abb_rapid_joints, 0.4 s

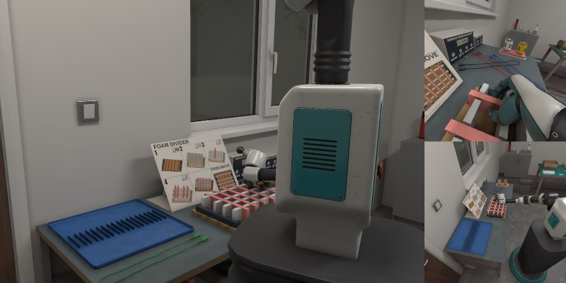R joints 4 49 71 0 -67 119, 389 -719 74, 41 -23 -89, -35 -93 8, 25, tips 14 26 124, 21 67 125, 4 67 125, -10 40 67, -21 39 59. Torso joints 408. Base. Camera -109 682 568, 44 -88 -19, -89 -45 1
MoveAbsJ [4.2,48.9,70.7,0.4,-66.7,119.0], vmax, fine, tool0;
g_MoveTo 25.4;
Set_thumb [14.1,26.2,123.8];
Set_index [20.8,66.7,125.1];
Set_middle [4.5,66.7,125.0];
Set_ring [-9.9,40.1,66.6];
Set_little [-21.0,38.6,59.3];
Set_torso [407.9];
Set_base [0.0,0.0,0.0];

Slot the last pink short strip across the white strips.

MoveAbsJ [3.8,49.6,71.8,1.2,-67.5,119.0], vmax, fine, tool0;
g_MoveTo 25.7;
Set_thumb [14.5,24.0,124.2];
Set_index [22.3,69.5,125.0];
Set_middle [5.4,69.9,125.0];
Set_ring [-10.0,40.2,66.9];
Set_little [-20.7,38.6,59.3];
Set_base [-0.1,-0.1,0.0];
